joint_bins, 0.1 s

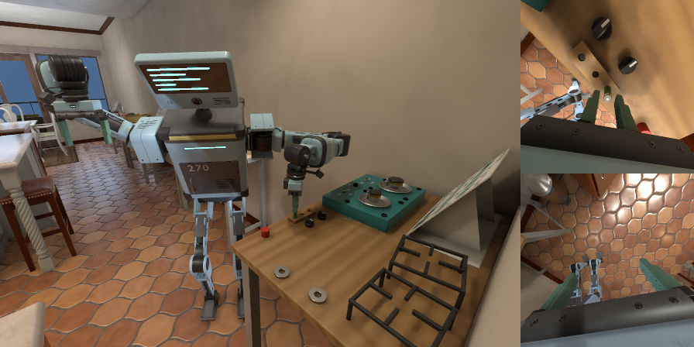R joints 7 123 57 108 -49 106 -134, 374 -324 1196, 0 0 -100, 0 -100 0, 110. L joints 95 81 -64 135 89 -94 -53, 354 349 910, 0 0 -100, 96 -28 0, 27. Torso joints 385. Base. Camera 1129 181 1343, -94 5 -35, 6 100 -2

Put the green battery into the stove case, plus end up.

128 128 128 128 128 128 128 255 128 128 128 127 127 128 127 63 128 128 128 128
